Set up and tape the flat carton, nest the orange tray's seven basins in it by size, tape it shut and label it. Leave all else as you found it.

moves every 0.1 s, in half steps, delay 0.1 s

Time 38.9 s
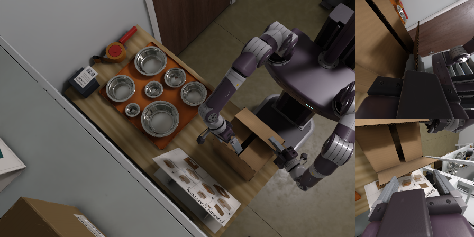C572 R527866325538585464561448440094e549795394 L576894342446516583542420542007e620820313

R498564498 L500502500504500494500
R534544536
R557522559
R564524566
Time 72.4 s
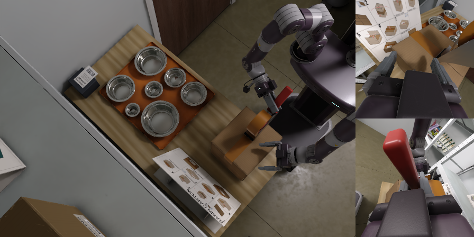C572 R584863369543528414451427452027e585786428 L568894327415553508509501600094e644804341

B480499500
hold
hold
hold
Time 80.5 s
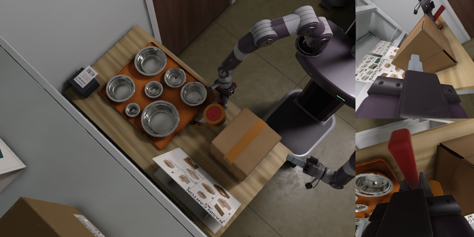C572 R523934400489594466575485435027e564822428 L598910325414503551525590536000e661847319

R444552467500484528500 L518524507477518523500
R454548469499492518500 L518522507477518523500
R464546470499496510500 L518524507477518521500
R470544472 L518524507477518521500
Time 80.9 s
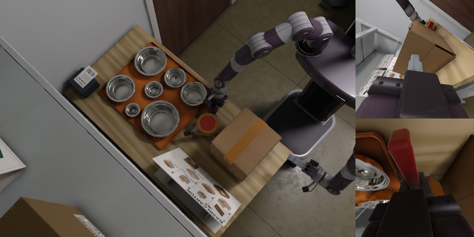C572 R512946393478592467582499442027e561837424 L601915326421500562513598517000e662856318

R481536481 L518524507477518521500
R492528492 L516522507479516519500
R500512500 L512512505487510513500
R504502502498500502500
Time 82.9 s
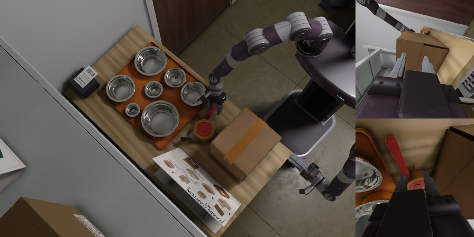C572 R518934391501589454580472447046e558828429 L604921327430500571500600500045e662863318

R535468492482496467500
R533468492482496467500
R532468494482496465500
R530474496482496465500
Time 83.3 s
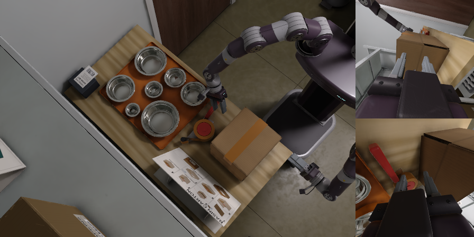C572 R525928389522580444572448455046e555830432 L604921327430500571500600500045e662863318

R530484498480496467500
R528488500480494467500
R528488500480494465500
R526488499482496467500
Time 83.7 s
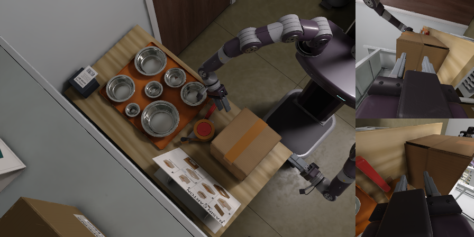C572 R530924388542564436558427465046e552839434 L604921327430500571500600500045e662863318

R526488501482496467500
R526488501482496467500
R526488499480496465500
R526488499480496465500
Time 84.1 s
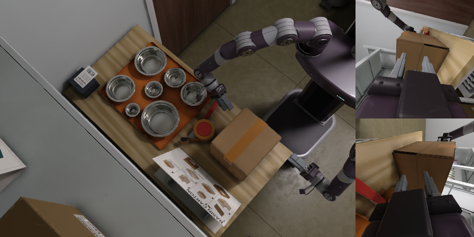C572 R535922388557544430540411477046e550850436 L604921327430500571500600500045e662863318

R526488501482496467500
R526488501482496467500
R524486501482496467500
R524486501482496467500
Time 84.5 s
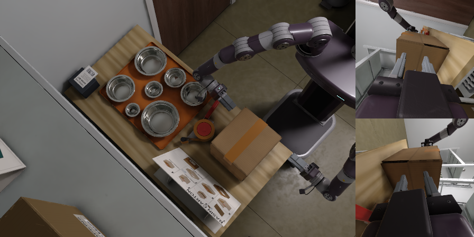C572 R540920388567520428518402490046e551863437 L604921327430500571500600500045e662863318

R522488503482496467500
R516492503487498479500
hold
hold
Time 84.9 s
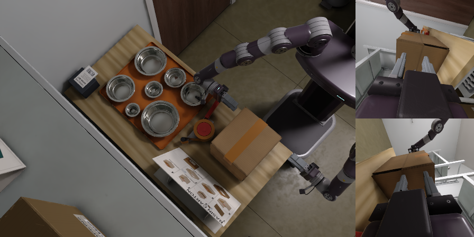C572 R543919389570501429501400499046e553872437 L604921327430500571500600500045e662863318

hold
hold
hold
R504496500
hold
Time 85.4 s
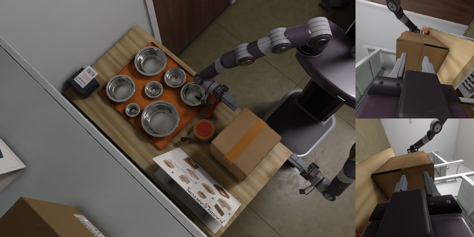C572 R543919389570500429500400500046e553872437 L604921327430500571500600500045e662863318

L504496500
hold
hold
hold
B503498500
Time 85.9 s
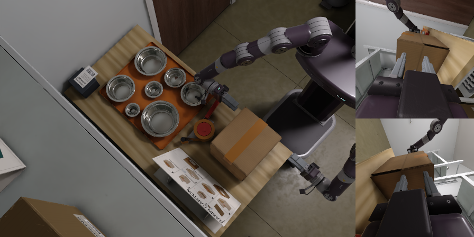C572 R543918389570500429500400500046e553872437 L604921327430500571500600500045e662863318

B514492501
B528484502
L492502500 B540477503
R488506499500500498500 B546473504
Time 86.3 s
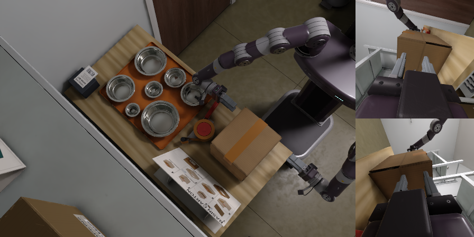C572 R537918386570501429501400500046e541872433 L598920325430499571499600500045e651863315

B546473504
R502498502 B539477503
B526485502
B512493501
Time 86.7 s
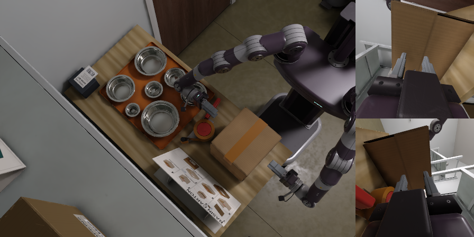C572 R514919379571500430499400500046e523871428 L576921319429500570501600500045e635863311

hold
hold
hold
hold
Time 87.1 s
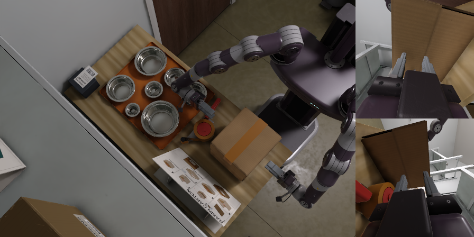C572 R515918380571500430501400500046e523872428 L577920319429499570500600500045e634863310

hold
hold
hold
hold
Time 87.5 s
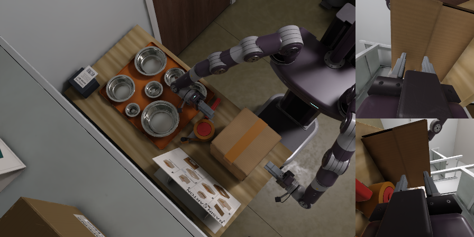C572 R514919379571500430500400500046e523872428 L576921319429500570500600500045e634863310

hold
hold
R528516474 L494512506
R555534447 L489526511
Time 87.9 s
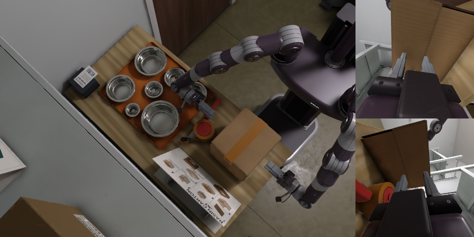C572 R514919379571500430500400500046e523872426 L576921319429500570500600500045e633864311

R570544434 L487534511
R566542436 L487532511498498500500
R551530453 L485522515
R532514474 L485510517
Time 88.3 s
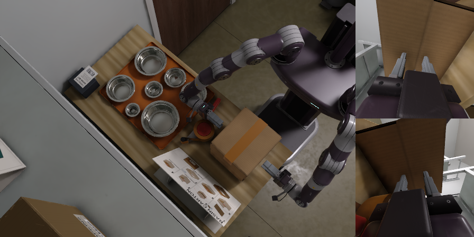C572 R527928365571500430500400500046e527874418 L573928321429500570500600500045e631870313

R521506483 L483504519
R519498485502500498500 L485498519502500498500
R515474491513500489500 L491474514513500489500
R517448491523498479500 L491448514521500477500
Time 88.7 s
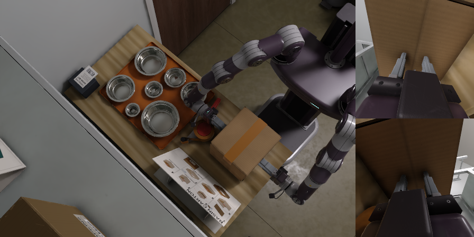C572 R530928363571500430498400499045e526871416 L570928323429499570501600502045e630869313

R517442491527498476500 L491442514526500471500
R517452491530498474500 L493452514528502472500
R517464491530496472500 L493464514528502472500
R515472491530496472500 L493472514528502470500
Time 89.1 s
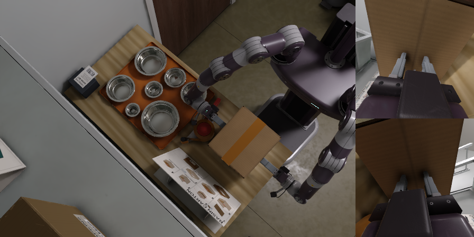C572 R530918363570500429480404481045e524859415 L570918323428499570519596521045e629858312

R516480493530496472500 L493478514528502470500
R516484493530496474500 L493484514526502471500
R516486493530496474500 L493486514526502471500
R516488493530496474500 L493486516528502472500
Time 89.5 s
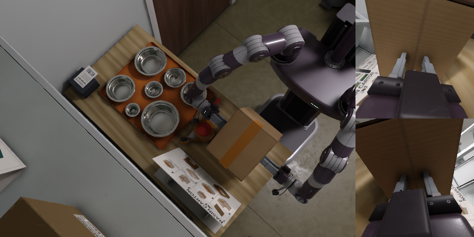C572 R530914363570499429461416462045e523855415 L570914323428499569537584539045e629854311

R516490493530496472500 L493488516528502470500
R516492493530496472500 L493492514528502470500
R516496493530496474500 L493496514528502472500
R516498493530494474500 L495498514528502472500
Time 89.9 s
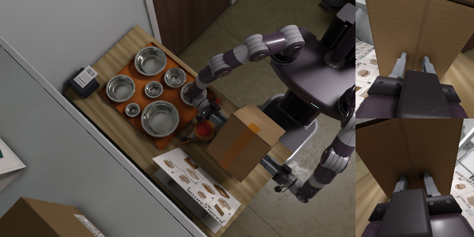C572 R530912363570499429446435447046e523853415 L570912324428499569552565555045e628851310

R516498493530494474500 L495498514528504472500
R516498493530494474500 L495498514528504472500
R516500493530496472500 L493498516528504472500
R516500493530496472500 L495498516528502472500
